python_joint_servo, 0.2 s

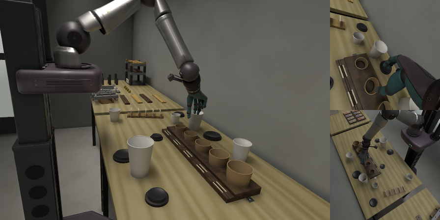R joints -2 56 -28 100 -81 -46 51, 567 -72 149, 1 -2 -100, 83 55 0, 67, tips 15 6 125, 24 88 126, 6 88 125, -10 40 66, -22 39 59. Torso joints 875. Base. Camera 68 -852 448, 39 87 -30, 92 -39 7
arm.servo_j([-0.043, 0.983, -0.490, 1.742, -1.420, -0.806, 0.888])
arm.gripper.move(0.067)
arm.move_thumb(0.015, 0.006, 0.125)
arm.move_index(0.024, 0.088, 0.126)
arm.move_middle(0.006, 0.088, 0.125)
arm.move_ring(-0.010, 0.040, 0.066)
arm.move_little(-0.022, 0.039, 0.059)
torso.move(0.875)
base.move(0.000, 0.000, 0.000)

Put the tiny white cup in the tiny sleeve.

arm.servo_j([-0.165, 0.968, -0.428, 1.765, -1.341, -0.704, 0.900])
arm.gripper.move(0.068)
arm.move_thumb(0.015, 0.005, 0.125)
arm.move_ring(-0.010, 0.040, 0.065)
arm.move_little(-0.021, 0.039, 0.059)
